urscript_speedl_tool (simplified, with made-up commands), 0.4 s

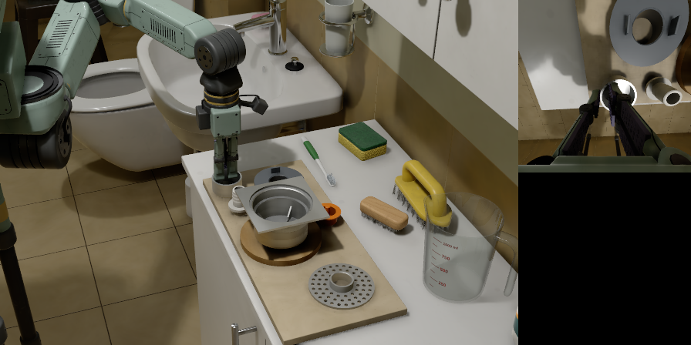R -75 843 1256, 0 100 0, 26 0 -97, 14. Camera 898, -1 56 83, 100 1 0

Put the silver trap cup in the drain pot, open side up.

speedl(in_tool([0.023, 0.072, -0.169, 0.00, 0.00, 0.00]), a=5)
rq_move(237)
